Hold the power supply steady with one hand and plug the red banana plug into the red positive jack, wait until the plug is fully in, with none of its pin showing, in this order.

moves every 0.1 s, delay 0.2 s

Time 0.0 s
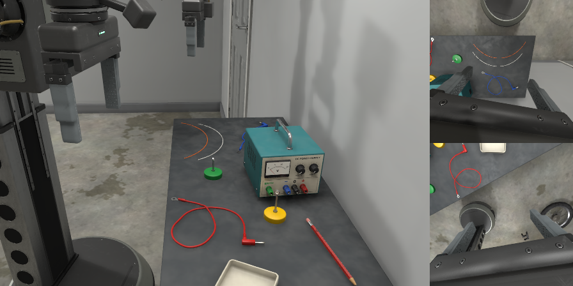C526 R458551365500600500483500401110e396464366 L487554497500600500517500599110e467457553

hold
B505500500
B518500500
B532500500
B539500499
B534500499
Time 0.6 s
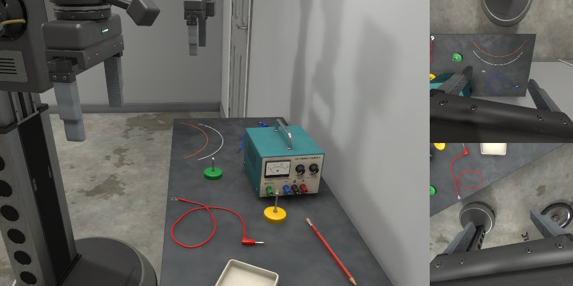C526 R460550364501600500483500401110e399464365 L490553497501600500517500599110e469457553

B518500500
hold
hold
hold
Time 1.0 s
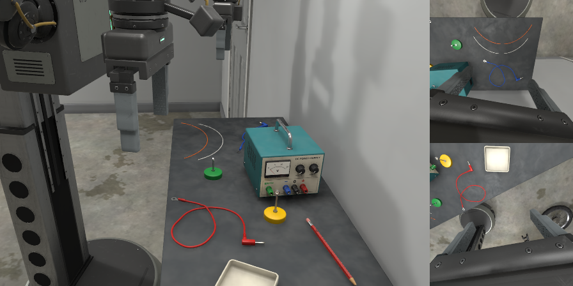C526 R476552361499600500483500401110e412464363 L506555494498600500517500599110e482457551

R497498501
hold
hold
hold
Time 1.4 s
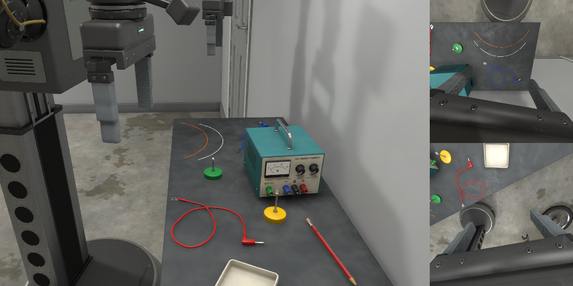C526 R471550363501600500483500401110e411464363 L500553495501600500517500599110e481457551

hold
hold
hold
hold
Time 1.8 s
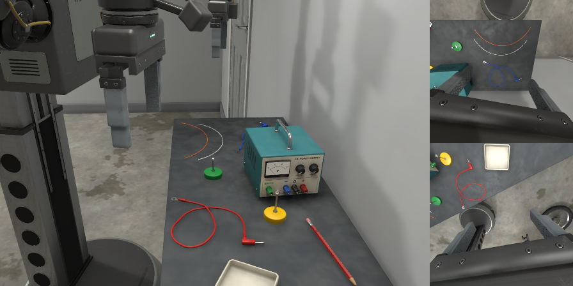C526 R473551362500600500483500401110e412464363 L503554494500600500517500599110e482457551

R502501498
R499500496500501499500
R494498493500503498500
R491498489500504497500
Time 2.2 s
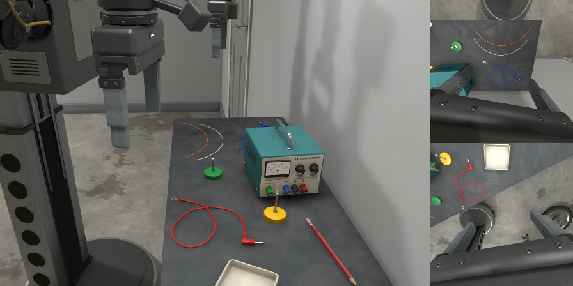C526 R473551362500600500483500401110e411464363 L503554494500600500517500599110e482457551

R490499484499505497500
R489501481499506496500e479505493
R486502478500508495500e475507491
R483503477500508494500e471510489
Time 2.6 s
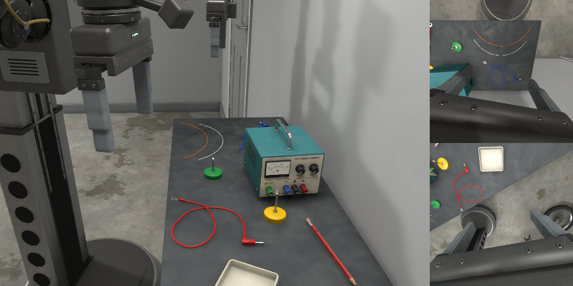C526 R470550357504600499477500403110e406466361 L502554495500600500517500599110e482457551

R481506475501509494500e469515487
R480510475501510494500
R480514476502510494500
R481518479502510494500
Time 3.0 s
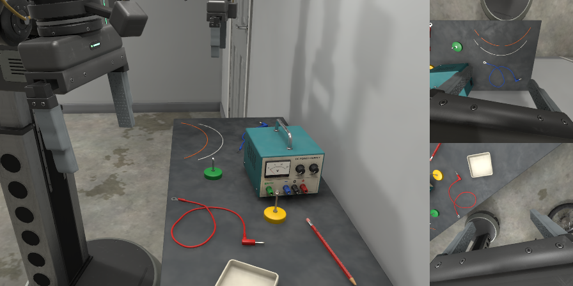C526 R464552349511599499468503405110e395470357 L502554495500600500517500599110e482457551

R483523482503509494500
R486528486503508494500
R490532491504507494500
R496534497504506494500e482542486
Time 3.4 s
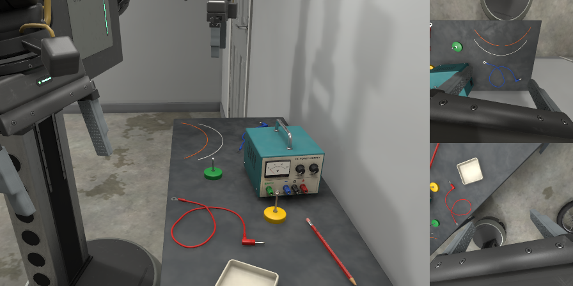C526 R456560340520598501455510411110e382481351 L502554494500600500517500599110e482457551

R502536503505505495500e489546486
R509537509505503495500e497548487
R515537514504501495500e502550488
R522534520503498495500e511546490
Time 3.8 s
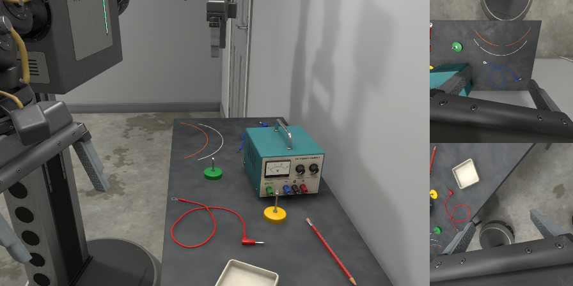C526 R454573339528596505450519416110e375497345 L502554494500600500517500599110e482457551

R528531525503496495500e518544491
R532527529502495496500e526540492
R537520531501494496500
R538516532499493496500
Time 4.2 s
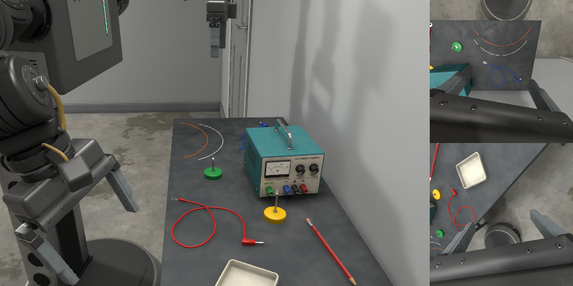C526 R464587347534593511453527416110e378516341 L502554494500600500517500599110e482457551

R540511533498492496500e538522499 Le500500501
R540505532496491495500e539514500
R541499532494490495500e543508502
R539496532493490495500e544505504
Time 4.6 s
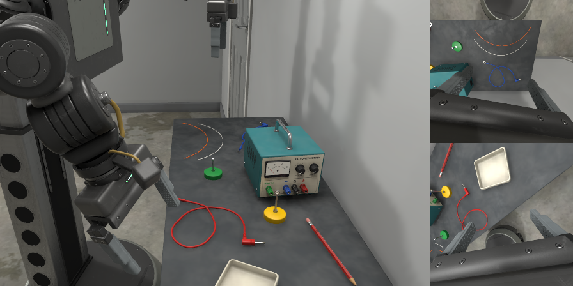C526 R478593359537592513463528411110e391528339 L502554494500600500517500599110e482457551

R535492528492491496500e538498504
R532489525492491495500e537494506
R530486521491492495500e534489506
R526486519491493496500e532487507
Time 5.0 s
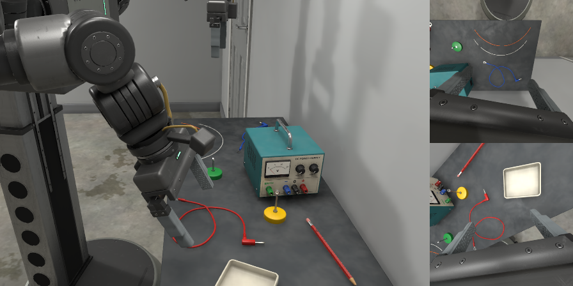C526 R494591370542590509477520405110e408530340 L502554495500600500517500599110e482457551

R523485516492494496500e528487507
R521485513492494496500e524488508
R517487510493495497500e520488507
R514488508493496497500e516488506
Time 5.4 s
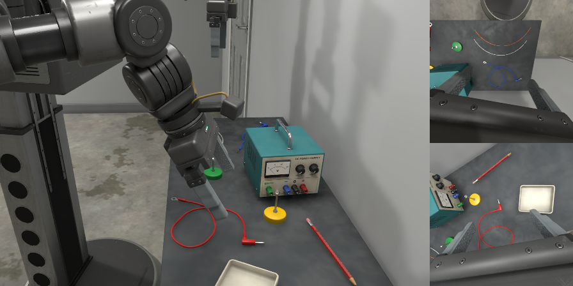C526 R504585377546589503487510401110e420525343 L502554495500600500517500599110e481457551

R511490506494497497500e512488505
R508492504496498498500
R505494503498498499500
hold
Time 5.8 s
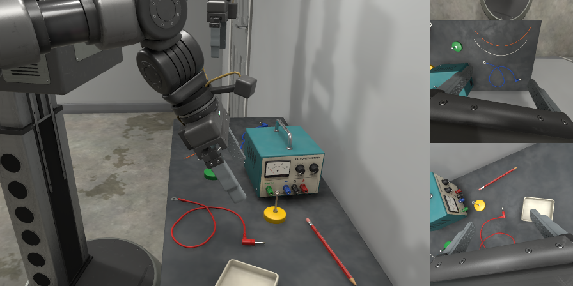C526 R509581380549587498493501400110e427521345 L502554495500600500517500599110e482457551

hold
R500500500
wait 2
R500499501499500500460 L502501498499497500460
R500500501499500500460 L504501494498493500460
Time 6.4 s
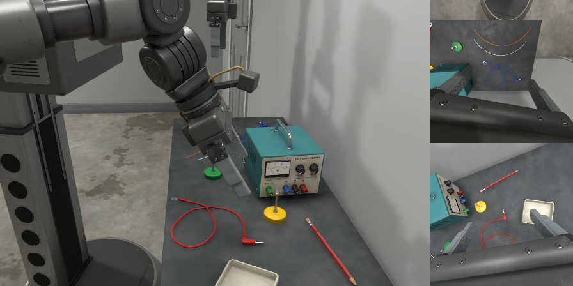C526 R510580380550587498494501400110e428520346 L502554494500600500517500599110e481457551

R500500500500500500460 L508503488496487499460
R500500500500500500460 L512504483495481498460
R500500500500500500460 L514506479493476498460
R500500500500500500460 L516506477492473498460
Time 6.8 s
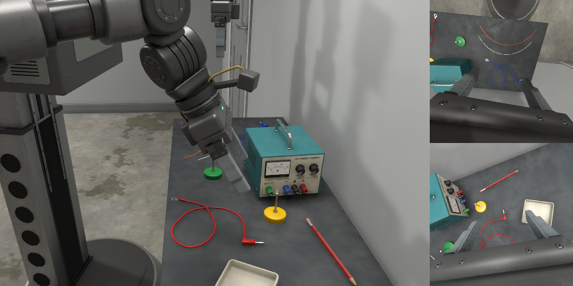C526 R510580381550587497494500400086e429520346 L504554491501600497505503600079e483458550

R500500500500500500462 L517506476491472499471
L517506476490472500500
L517506476489472501500
L517506476489472501500
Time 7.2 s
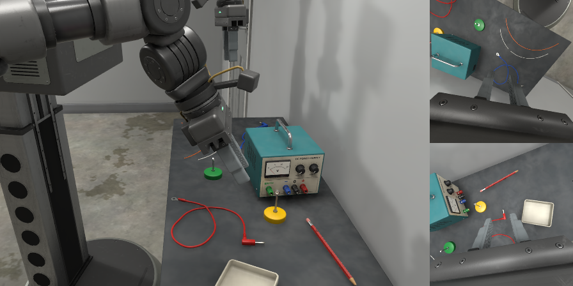C526 R510580381550587497494500400036e429520346 L510557483505599489473512596029e487464549

L517505476489473502500
L516506475489473502500
L516506475489473503500
L517506476489473504500
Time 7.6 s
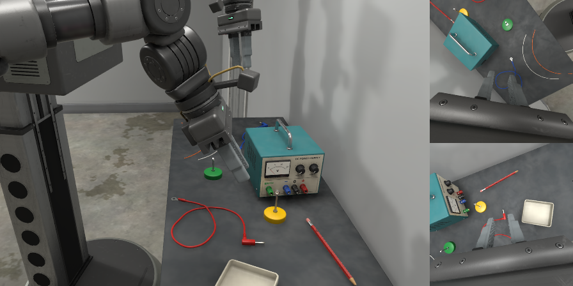C526 R511580381550587497494500400027e429520346 L516559474509597477440524577028e493471548

L517505476488473505500
L517505477487474505500e510517496
R501505501 L517506476487474506500
R502512500 L517505476487475507500
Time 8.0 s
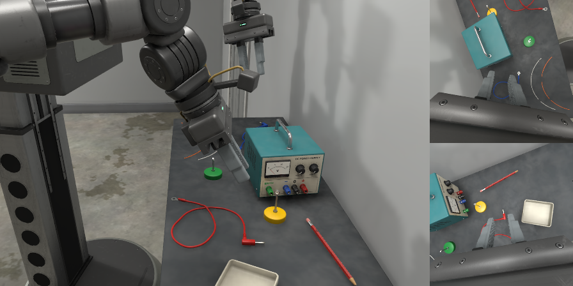C526 R510580380550587497494500400027e429520346 L523561464514594468416528546028e497479545

R504526500 L516506476487475508500
R506536500 L516507476487477508500
R507542500 L515514477490482506500
R507541500 L513520479493488504500
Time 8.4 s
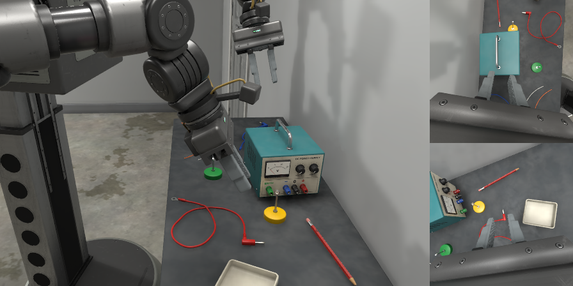C526 R512587380550587497494500400027e429522346 L530564453518588456403522504028e501486543

R505532500 L509520483
R502521500 L505515489499498500500
R501508500 L502508495
hold
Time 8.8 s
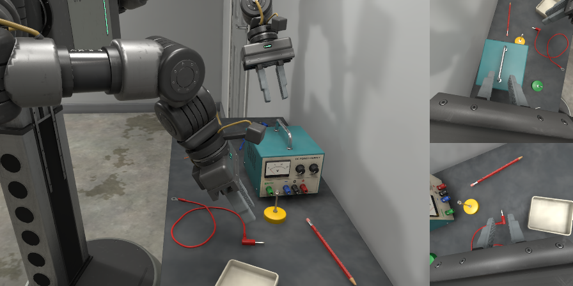C526 R514600380549587497494500400027e431530347 L534570446520585452402517488028e503496538

hold
hold
R500500500
R501503500 L500502499
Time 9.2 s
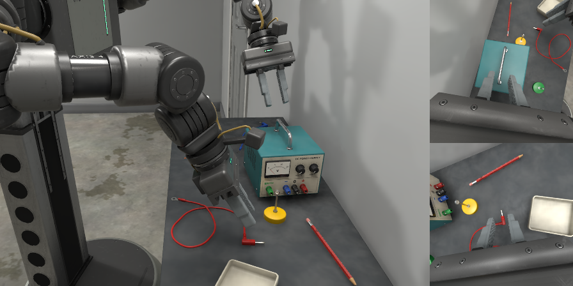C526 R514602380550587497494500400027e431531347 L535572445521585452402517488028e503497536

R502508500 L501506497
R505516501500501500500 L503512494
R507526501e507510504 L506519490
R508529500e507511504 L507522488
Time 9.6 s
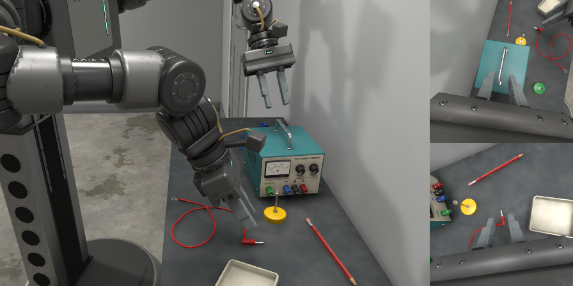C526 R515604380550587497494500400027e431531347 L535574444521585452402517488028e503498535

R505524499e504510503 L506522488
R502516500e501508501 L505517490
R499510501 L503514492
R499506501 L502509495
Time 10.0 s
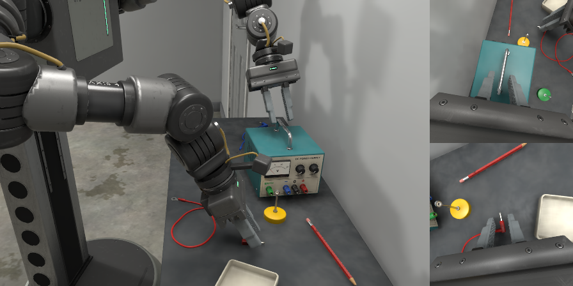C526 R518614380550587496493500400027e434535349 L537582439521586452402517488028e503504530

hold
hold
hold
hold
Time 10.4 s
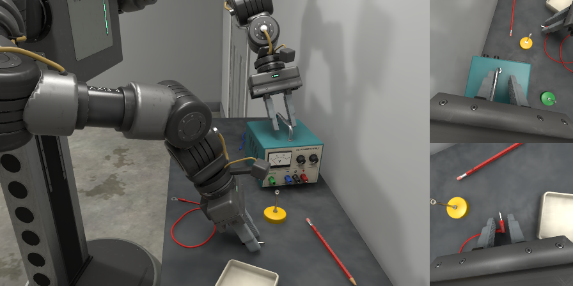C526 R517616380550587496493500400026e434537349 L539585438522585453402518487029e503507527

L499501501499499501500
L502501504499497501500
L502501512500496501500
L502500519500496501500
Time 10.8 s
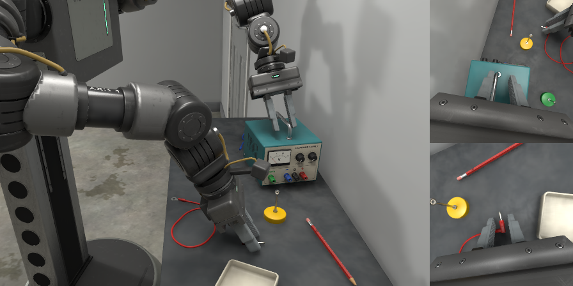C526 R517616380550587496493500400026e434537349 L539585438522585452403518486029e503508527

L500500521
L499500518
L499500510
hold
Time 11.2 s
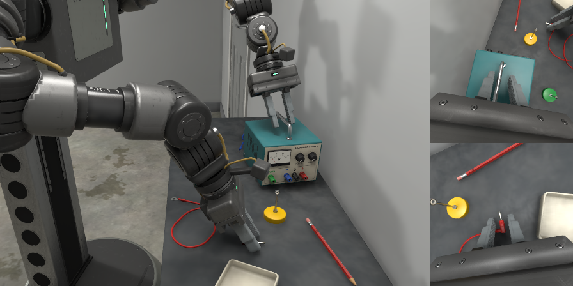C526 R517616380550587496493500400026e434537349 L539585445524585453403517482028e505507533

hold
hold
hold
L501500503501499500500
R500502500500500500474 L502499504501499500472
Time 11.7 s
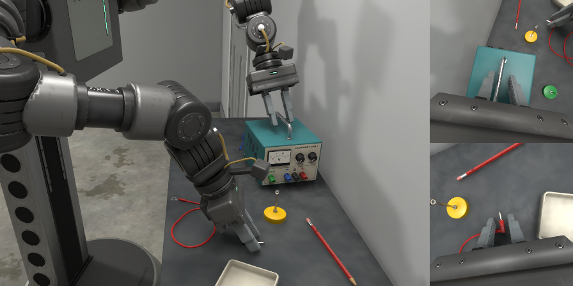C526 R517616380550587496493500400026e434537349 L539585446523585453403517482028e506507536

L502499503
hold
hold
hold
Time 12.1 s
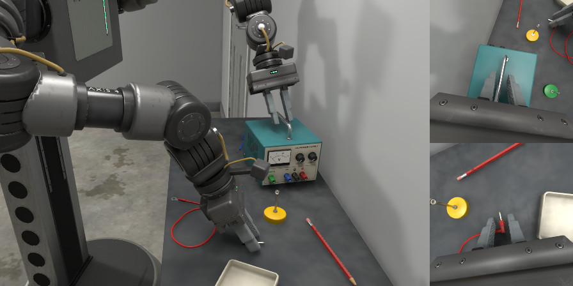C526 R517616380550586496493500400026e434537349 L540585447524586454403517481023e506506536

hold
R501501500 L500501500
R501496501499497500500 L500502500
R501489503498493500500 L500503500
R501478507498487501500 L501504499
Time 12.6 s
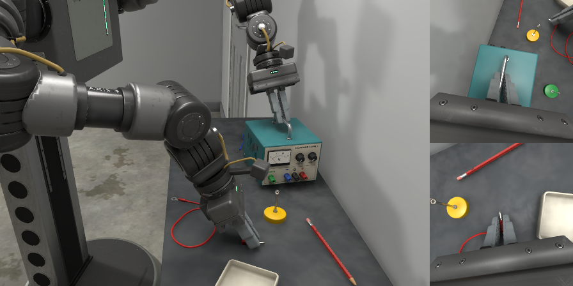C526 R517616380550587496493500400009e434537349 L540585448524586454403517481008e506506536

R502470511497482502500 L501506499
R503471515496477501500 L501507499
R505477518496474499500 L501508498500500500500
R506482522496471498500
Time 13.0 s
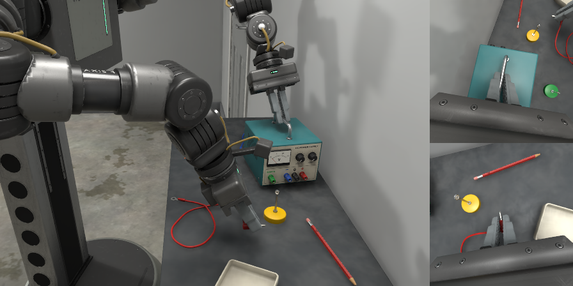C526 R517609383549587502509497400009e434533348 L540585448524585454403517481008e506506536

R507485524496470497500e505492502
R507487526496470496500e507491503
R508489525496470496500
R510490524496470496500
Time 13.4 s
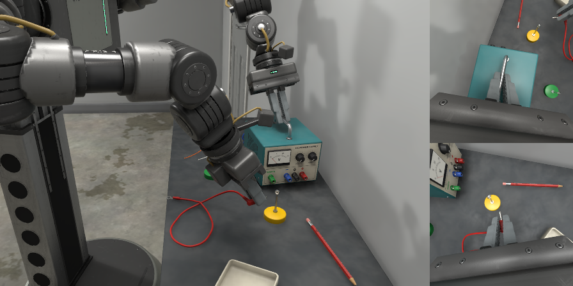C526 R519600393548586516549489414009e435530349 L540585448525585454403518481008e506506536

R511493522496470497500
R513495521497471495500
R515498520498471494500
R517501518499471493500
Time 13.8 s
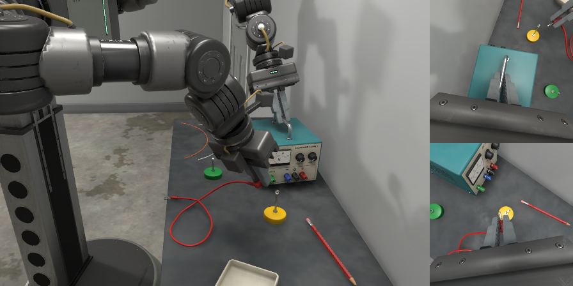C526 R523596402543585530579482441009e440527351 L540585448525585454403518481008e506506536

R519503518499471493500
R520505517499471492500e524499516
R520506516498471492500e528496519
R519506514498472493500
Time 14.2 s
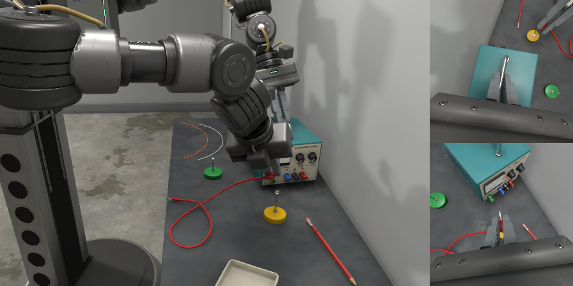C526 R529596410536582544593473476009e447528355 L540585448525585454403518481008e506506536

R517506513498476494500
R514505510499482495500
R509503506499489497500
R505502501
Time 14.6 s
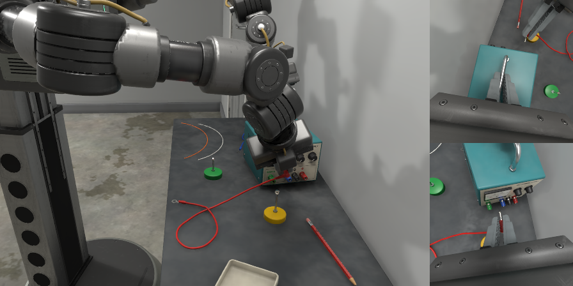C526 R536598415525581553593464510009e458526364 L540585448525585454403518481008e506506536

R502501499500498500500
hold
hold
hold
